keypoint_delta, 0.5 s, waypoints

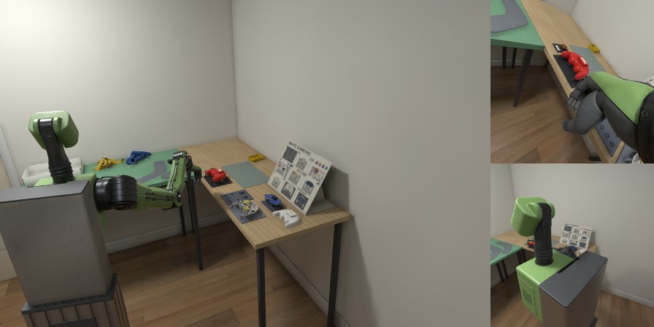R -323 796 1670, 0 100 0, 47 0 88, 30, tips 15 25 124, 24 69 125, 6 69 125, -10 40 66. Base. Camera 892, -2 38 92, 100 4 0

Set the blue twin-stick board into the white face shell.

R501500500503499504498499496t500500500i500499500m500500500r500500500 B549497422
